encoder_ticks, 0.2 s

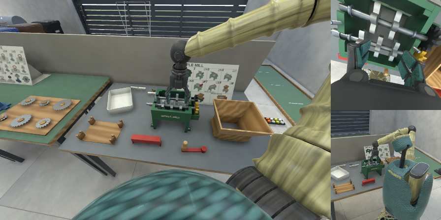R joints 155 45 32 129 -57 -66 79, 539 -234 219, -1 0 -100, -42 -91 0, 82. Torso joints 512. Base. Head -19 46. Camera 126 -27 601, 66 -23 -72, -32 -95 0
3814,2563,2414,3519,1397,1298,2947,82,512,0,0,2048,1833,2569

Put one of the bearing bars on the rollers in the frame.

3811,2551,2453,3469,1435,1254,2865,42,511,0,0,2048,1833,2569
